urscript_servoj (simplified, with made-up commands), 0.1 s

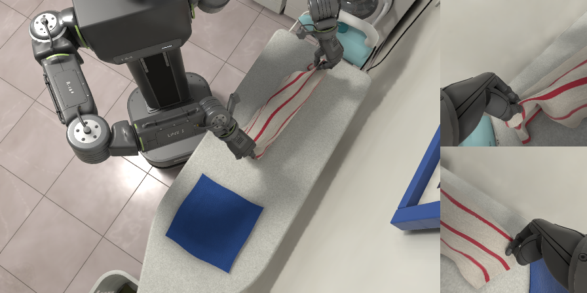R joints 94 -1 -100 94 63 -61 76, 442 186 981, -12 7 -99, 86 51 -6, 0, tips 10 44 97, 16 29 100, 3 54 104, -9 35 100, -24 40 91. L joints 63 130 -79 133 79 -41 46, 287 480 1007, 0 -17 -99, -87 -48 8, 0, tips 13 -27 104, 18 -37 104, 3 -39 106, -10 -40 99, -23 -40 92. Torso joints 734. Camera 693 37 2003, -25 8 -96, 31 95 -1
right: servoj([1.6484, -0.0134, -1.7493, 1.6414, 1.0979, -1.0656, 1.3341])
right: rq_move(255)
right: set_thumb([0.010, 0.044, 0.097])
right: set_index([0.016, 0.029, 0.100])
right: set_middle([0.003, 0.054, 0.104])
right: set_ring([-0.009, 0.035, 0.100])
right: set_little([-0.024, 0.040, 0.091])
left: servoj([1.0926, 2.2709, -1.3704, 2.3294, 1.3762, -0.7072, 0.8095])
left: rq_move(255)
left: set_thumb([0.013, -0.027, 0.104])
left: set_index([0.018, -0.037, 0.104])
left: set_middle([0.003, -0.039, 0.106])
left: set_ring([-0.010, -0.040, 0.099])
left: set_little([-0.023, -0.040, 0.092])
set_torso([0.734])

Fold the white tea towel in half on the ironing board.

right: servoj([1.5665, -0.0636, -1.7414, 1.4931, 1.0461, -1.0225, 1.2659])
right: set_thumb([0.018, 0.063, 0.083])
right: set_index([0.014, 0.016, 0.090])
right: set_middle([0.004, 0.045, 0.100])
left: servoj([1.0894, 2.1415, -1.4232, 2.2353, 1.2133, -0.6965, 0.9054])
left: set_thumb([0.020, -0.069, 0.077])
left: set_index([0.014, -0.015, 0.089])
left: set_middle([0.005, -0.025, 0.097])
left: set_little([-0.023, -0.040, 0.091])
